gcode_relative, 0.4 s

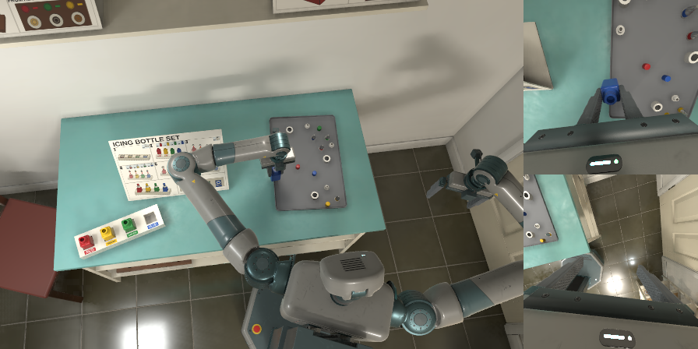R 481 -320 319, 0 0 -100, 0 -100 0, 128. L 502 293 99, 0 0 -100, 48 -88 0, 39. Base. Camera -121 212 1659, 36 8 -93, 27 -96 2

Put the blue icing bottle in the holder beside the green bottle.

T1 G91 G1 X-0.2 Y0.5 Z0.2
T2 G91 G1 X-67.0 Y71.7 Z7.3 A0.1 B-0.2 C2.2 S0.2
